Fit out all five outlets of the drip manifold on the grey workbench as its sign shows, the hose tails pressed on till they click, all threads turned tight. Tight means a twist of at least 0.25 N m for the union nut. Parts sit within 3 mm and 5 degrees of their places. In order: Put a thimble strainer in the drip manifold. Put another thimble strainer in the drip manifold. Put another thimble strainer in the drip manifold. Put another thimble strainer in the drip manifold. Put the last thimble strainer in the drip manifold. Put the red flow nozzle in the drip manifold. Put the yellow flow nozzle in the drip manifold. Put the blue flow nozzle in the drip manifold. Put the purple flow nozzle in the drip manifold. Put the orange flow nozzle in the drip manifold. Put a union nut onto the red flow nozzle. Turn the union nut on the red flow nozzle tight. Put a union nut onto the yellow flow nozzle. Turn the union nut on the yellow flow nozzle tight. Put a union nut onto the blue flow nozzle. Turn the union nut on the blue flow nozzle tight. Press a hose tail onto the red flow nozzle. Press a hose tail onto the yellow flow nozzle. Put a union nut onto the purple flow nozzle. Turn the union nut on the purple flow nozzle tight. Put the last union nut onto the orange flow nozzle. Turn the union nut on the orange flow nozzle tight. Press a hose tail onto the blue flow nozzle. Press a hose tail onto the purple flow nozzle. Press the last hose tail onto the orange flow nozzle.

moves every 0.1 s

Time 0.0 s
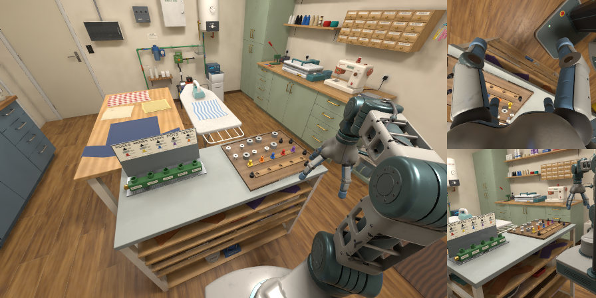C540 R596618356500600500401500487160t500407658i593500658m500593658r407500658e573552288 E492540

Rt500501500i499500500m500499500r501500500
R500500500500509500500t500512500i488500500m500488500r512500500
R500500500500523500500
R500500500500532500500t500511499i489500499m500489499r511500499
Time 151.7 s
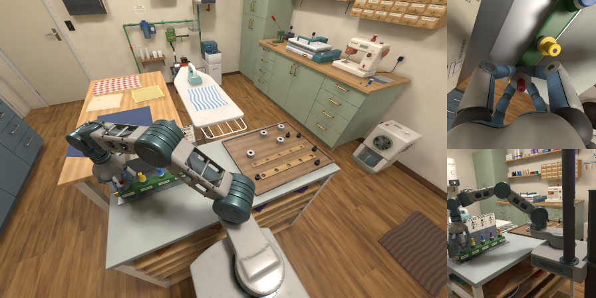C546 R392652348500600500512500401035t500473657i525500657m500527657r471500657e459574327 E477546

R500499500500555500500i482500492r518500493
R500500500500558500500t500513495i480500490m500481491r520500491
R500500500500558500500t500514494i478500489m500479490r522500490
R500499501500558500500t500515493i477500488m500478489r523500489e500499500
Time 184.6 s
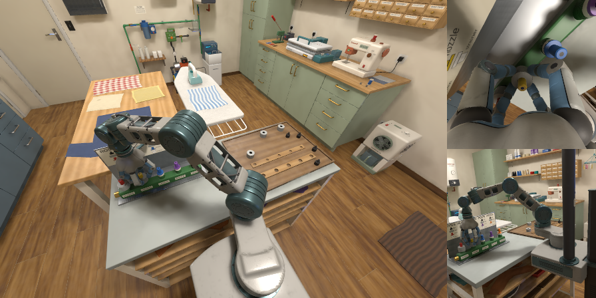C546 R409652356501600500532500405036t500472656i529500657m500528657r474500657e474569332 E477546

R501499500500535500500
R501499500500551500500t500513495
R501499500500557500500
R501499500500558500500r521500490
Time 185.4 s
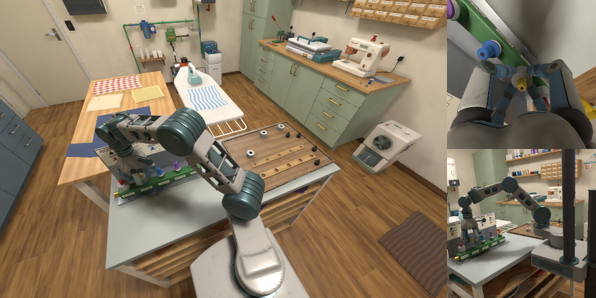C546 R409652356500600500410500457036t500473656i529500657m500528657r474500657e473567331 E477546

R500499499500557500500
R500499499500558500500
R500499499500558500500
R500499499500558500500
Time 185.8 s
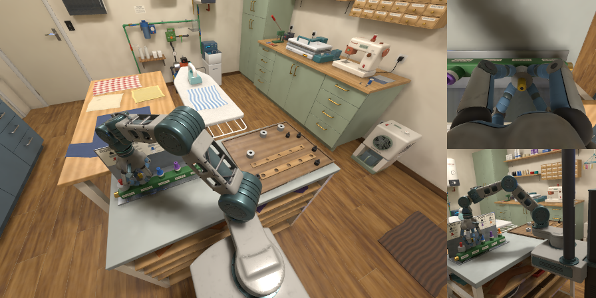C546 R409652356500600500407500538036t500472656i529500657m500527657r474500657e473566330 E477546

R499499499500557500500
R499499499500557500500
R499499500500558500500
R499499500500558500500
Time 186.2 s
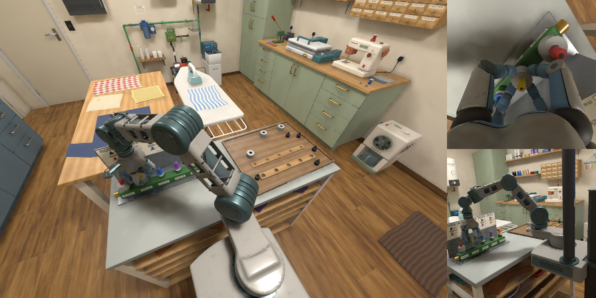C546 R409652356500600500475500597036t500472656i529500657m500527657r474500657e472564329 E477546

R499499500500558500500e499499499
R499499500500558500500
R499499500500558500500
R499499500500558500500t500507497i489500496m500489495r511500495
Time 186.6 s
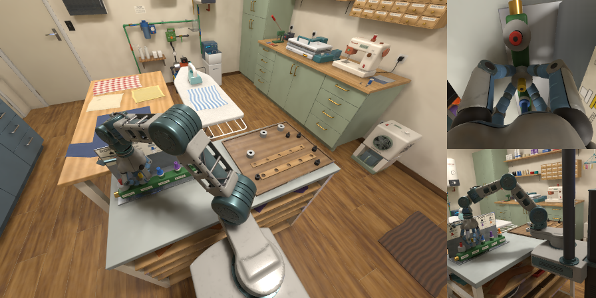C546 R409652356500600500555500584036t500473656i529500656m500528657r474500657e471563329 E477546

R499499501500558500500t500501500i499500500m500501500r499500500
R499499501500545500500t500498500i502500500m500502500r498500500
R499500501500522500500t500496500i504500500m500504500r496500500
R500500500500493500500t500496500
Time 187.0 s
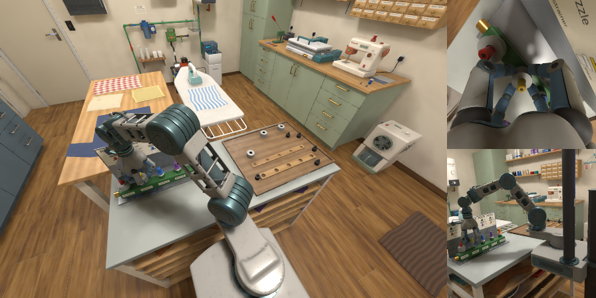C546 R409652356500600499588500548042t500470657i531500657m500531657r470500657e470562328 E477546

R500500500500466500500i501500500
R501500500500449500500i501500500m500502500r497500500
R501500500500443500500t500499500e504504504
R500500500500443500500t500498500i501500500m500502500
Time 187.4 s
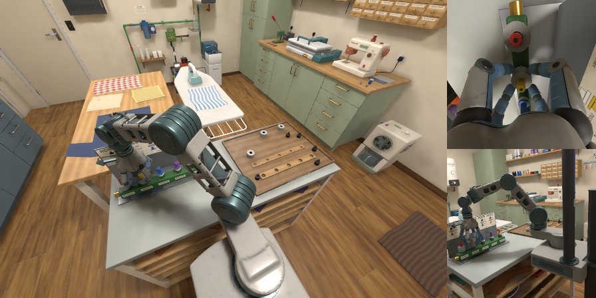C546 R409652356500600500535500594047t500467657i533500657m500533657r467500657e471563328 E477546

R500500500500443500500i501500500r498500500
R500500500500442500500r499500500
R500500500500442500500
R501500500499442500500
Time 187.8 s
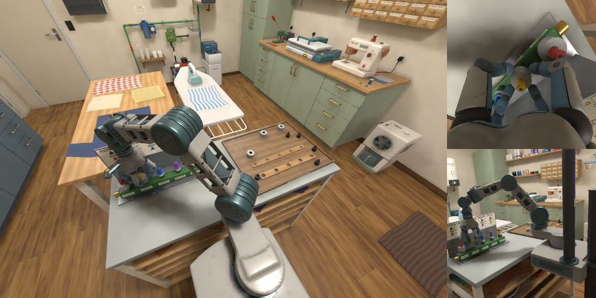C546 R409652356500600500455500589049t500466657i533500657m500534657r466500657e472565329 E477546

R500500500499442500500i501500500
R500500500500442500500
R500500500500443500500
R500499500500443500500e503505503
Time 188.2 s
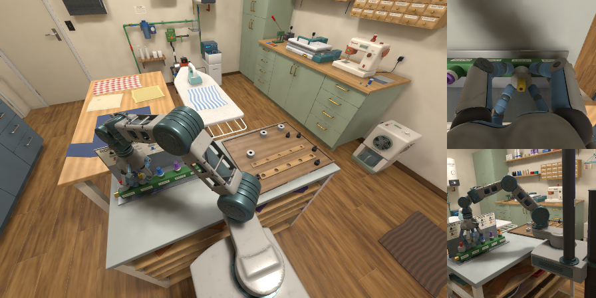C546 R409652356500600500407500536050t500466657i534500657m500534657r466500657e472565330 E477546

R500500500500442500500
R501500500500442500500
R500500500499442500500
R500500500500442500500
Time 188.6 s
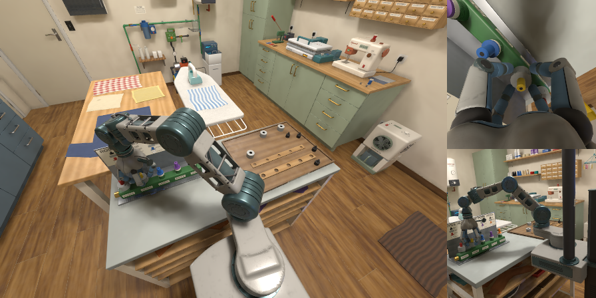C546 R409652356501600500416500446050t500466657i534500657m500534657r466500657e473567331 E477546

R500500501500443501500
R500500500500443500500
R500500500500442500500
R500500500500442500500t500503500i496500500m500496500r504500500
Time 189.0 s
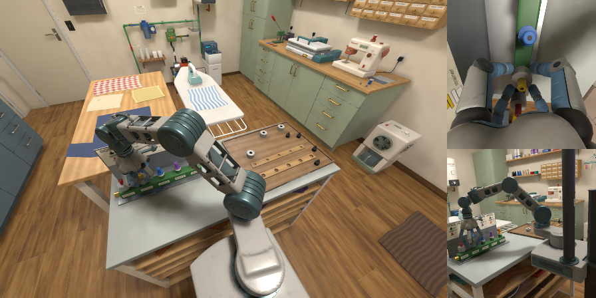C546 R409652356500600500473500404050t500466657i534500657m500534657r466500657e474568331 E477546

R501499500500442500500
R500500499500455500500t500503500m500496500r504500500e502505501
R500500499500478500500t500503500i496500500m500496500r504500500
Rt500503500m500496500r504500500
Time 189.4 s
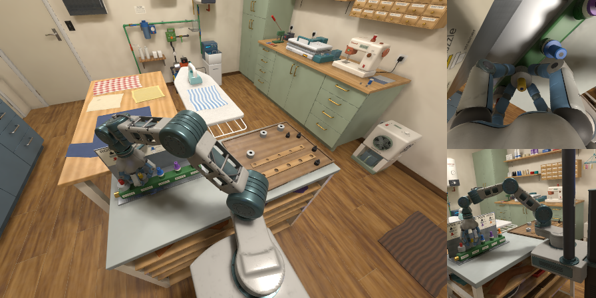C546 R409652356501600500534500406041t500470657i530500657m500529657r471500657e474570332 E477546

Rt500503500i496500500m500496500r504500500
Rt500501500i499500500m500495500r499500500
R500500501t500502499i495500498m500495498r505500498
Rt500508497i487500495m500487494r514500494
Rt500513494i479500490m500479489r523500489
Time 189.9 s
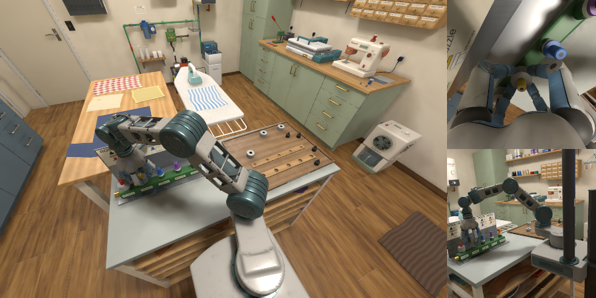C546 R409652356501600500533500406037t500471657i528500657m500527657r472500657e474570332 E477546

Rt500513494i479500490m500478489
R500499500500512500500i479500490
R500499500500534500500t500512495
R500499500500551500500
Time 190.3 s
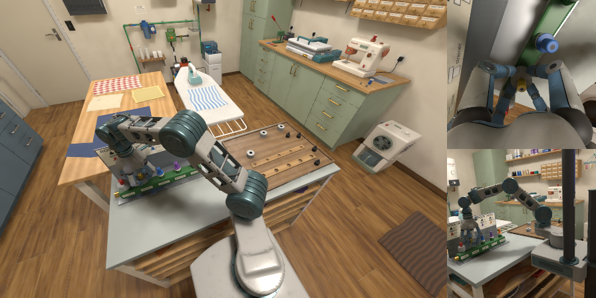C546 R409652356500600499502499400035t500473656i527500656m500526657r473500657e474569332 E477546

R500499500501557500500
R500499500501558500500
R500499500500558500500
R500499500500558500500
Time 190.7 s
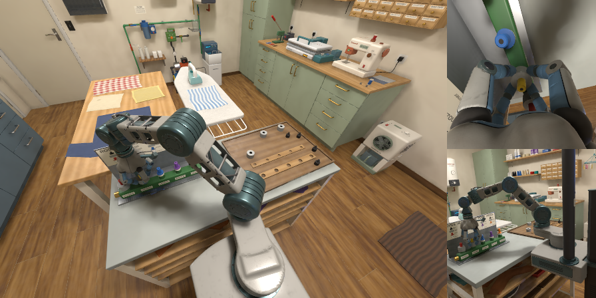C546 R409653356500600500428500431035t500473656i527500656m500526657r473500657e474568331 E477546

R500499500500558500500
R500499500500558500500
R500499500500558500500
R500499500500558499500e499500499
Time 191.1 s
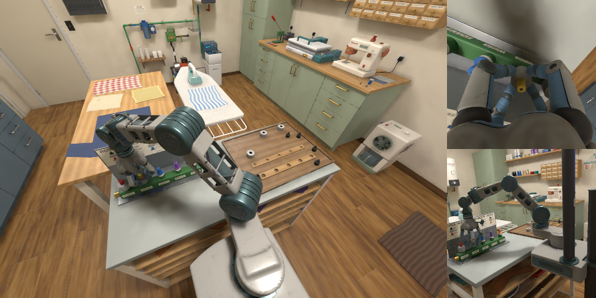C546 R409653356500600500400500507035t500473656i527500656m500526657r473500657e473566331 E477546

R500499500500557499500
R500499500500557500500
R500499500500558500500
R500499500500558500500
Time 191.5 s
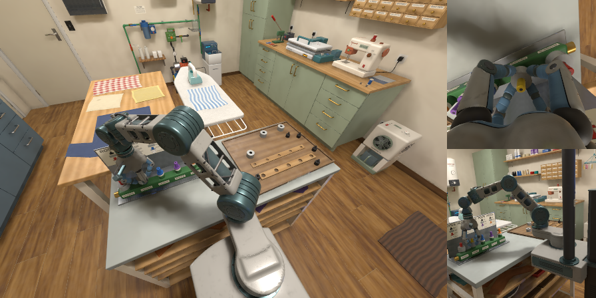C546 R409652356500600500430500572035t500473656i527500656m500526657r473500657e472565330 E477546

R500499500500558500500
R500499500500558500500
R500499500500558500500
R500499500500558500500
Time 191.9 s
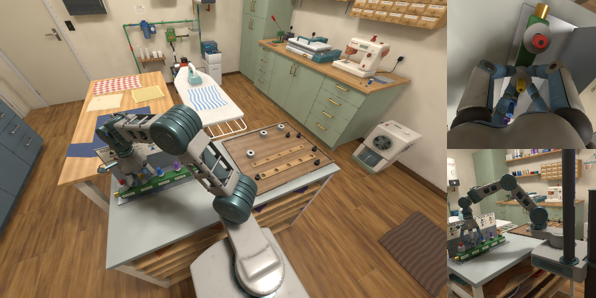C546 R409653356500600500517500599035t500473656i527500656m500526657r473500657e471564329 E477546

R500499500500557500500e499499499
R500499500500557500500t500506498i489500496m500489496r511500496
R499499500500558500500t500499500i501500500m500499500r501500500
R499499500500546500500t500498500i502500500m500502500r498500500
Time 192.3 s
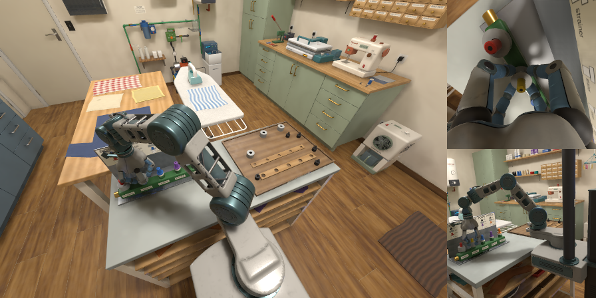C546 R409652356500600500583500556037t500471656i528500657m500528657r472500657e471563328 E477546

R499499500500523500500t500496500i504500500m500504500r496500500
R500499500500493500500
R500500499500466500500t500499500r499500499
R501500500500449500500
